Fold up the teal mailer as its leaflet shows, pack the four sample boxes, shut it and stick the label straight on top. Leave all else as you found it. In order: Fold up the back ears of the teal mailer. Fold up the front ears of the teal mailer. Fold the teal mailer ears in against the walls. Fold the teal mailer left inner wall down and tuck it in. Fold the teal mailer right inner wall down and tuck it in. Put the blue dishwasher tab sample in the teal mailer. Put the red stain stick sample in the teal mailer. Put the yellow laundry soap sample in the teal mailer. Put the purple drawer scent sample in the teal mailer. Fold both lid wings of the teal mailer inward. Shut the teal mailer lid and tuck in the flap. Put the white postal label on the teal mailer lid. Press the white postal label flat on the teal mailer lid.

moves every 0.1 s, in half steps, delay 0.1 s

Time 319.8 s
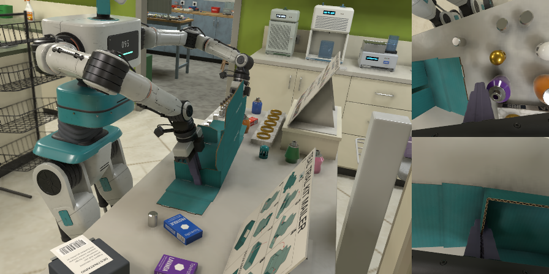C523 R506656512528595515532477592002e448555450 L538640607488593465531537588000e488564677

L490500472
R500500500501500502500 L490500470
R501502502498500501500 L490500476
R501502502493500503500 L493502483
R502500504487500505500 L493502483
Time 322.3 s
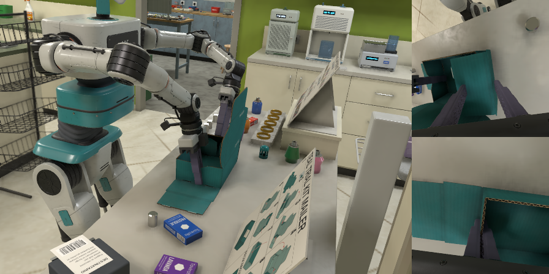C523 R507656513520598493533500595003e459552462 L523638565484588454529548583062e501565660

L495522483519502494500
L499530492528500490497
L501530497534500488500
L503528501536500487496
L503524503534500488500e521478435
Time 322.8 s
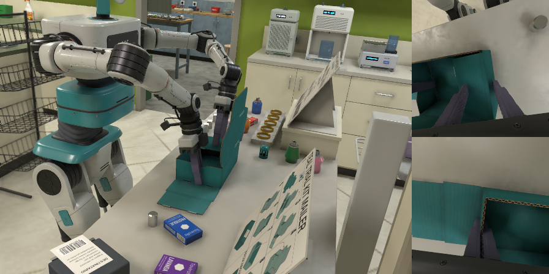C523 R507656513520598493533500595003e459552462 L522644561492597476533525591052e507562646

L503522503528500490500
L503516503517500493500
L503508501507500497500
L503504501502500499500
hold
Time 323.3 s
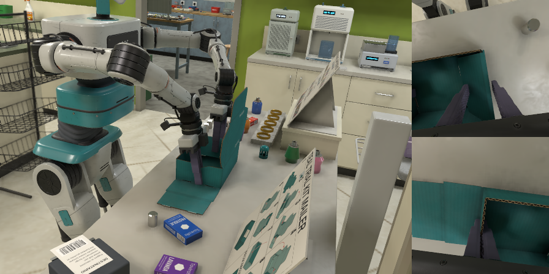C523 R507656513520598493533500595003e459552462 L522647562498600494533507594052e509560637

L503504501500500500495
L501516502507498497500
L501528502514496496489
L502532504516498496500
L502528506513500495493
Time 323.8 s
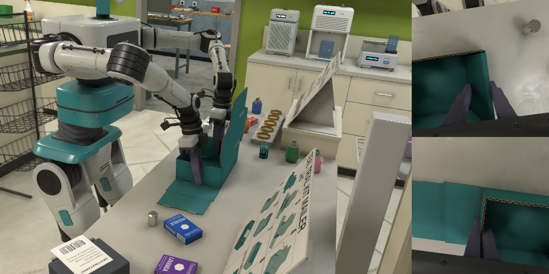C523 R507656513520598493533500595003e459552462 L522651562501600502532498595042e510561632

L500520506
L500512504503500501490
L503506507501500502490
L504504509501500502490
L505500513499500503490
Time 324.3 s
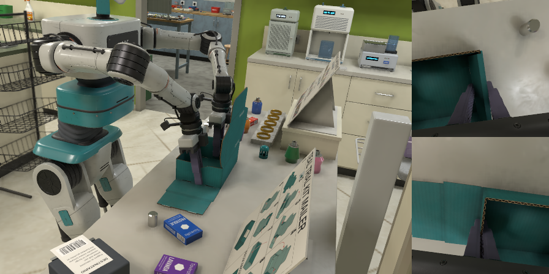C523 R507656513520598493533500595003e459552462 L523653564502600502531497595025e510562633

L505498517497500503490
L504498516498500501500
hold
R498518496499502503500 L504500505
L504500505503500501491
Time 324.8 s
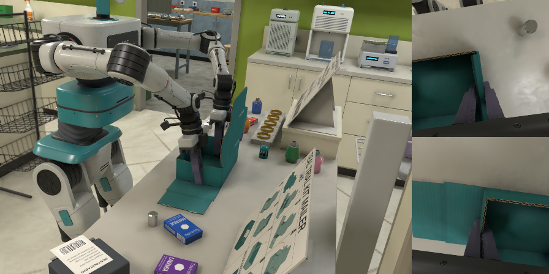C523 R507656513521598494533499595003e459552463 L523652566501600499531501595018e509562637

L504500505503500501491
L503502501503500501493
hold
L501502497
L501508497
L501516497500500500497
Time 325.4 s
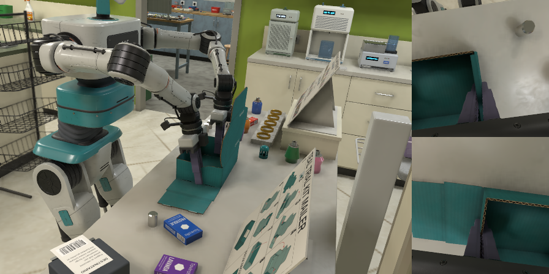C523 R507656513520598493533500595003e459552463 L523653567501600500531500595009e509562637

L501524497
L501530497
L501530497501502502504
hold
L501528497499500503500
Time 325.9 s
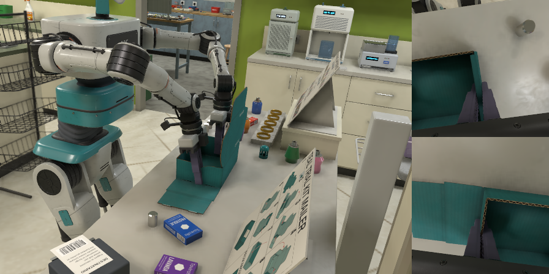C523 R507656513520598493533500594003e459552463 L523653567501600500532499595009e510562636

hold
hold
hold
R498508496501500502523
R497500497
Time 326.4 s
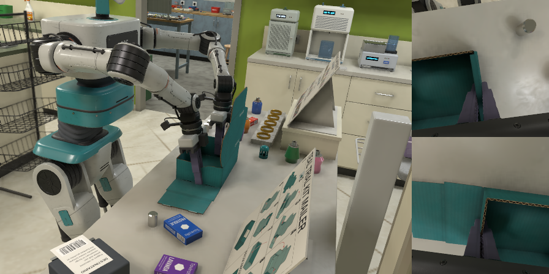C523 R507656513520598493533500594003e459552463 L524653567501600500531499595009e509563636

L499524498
R500498500
R502488499502500504500
R500474500502500506500e495476498
R499452503506500510500 Le501502493
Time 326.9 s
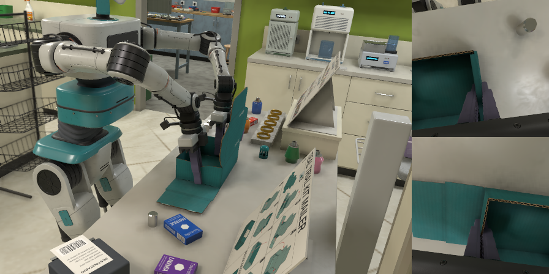C523 R506655512519598492533501594004e459550463 L524654566500600499532501595009e509563637

R497436497508498514507
R494430485511498515500
R489430474512498514487 L498522505
R483440455517498510500 L498514505
R480454437522498506495 L498506505
